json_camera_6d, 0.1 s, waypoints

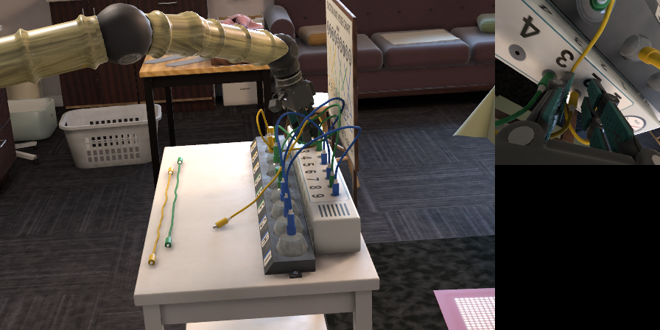R 153 -75 2028, 33 84 43, -46 -26 85, 24. Base. Camera 1515, -6 -94 -33
{"arm": {"position": [0.153, -0.075, 2.028], "rotation": [-0.824, 0.477, -0.306, -0.463, -0.256, 0.848], "gripper": 0.024}, "base": [0.000, 0.000, 0.000]}

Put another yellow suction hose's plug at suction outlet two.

{"arm": {"position": [0.129, -0.085, 2.012], "rotation": [-0.822, 0.483, -0.302, -0.462, -0.254, 0.850], "gripper": 0.025}, "base": [0.000, 0.000, 0.000]}
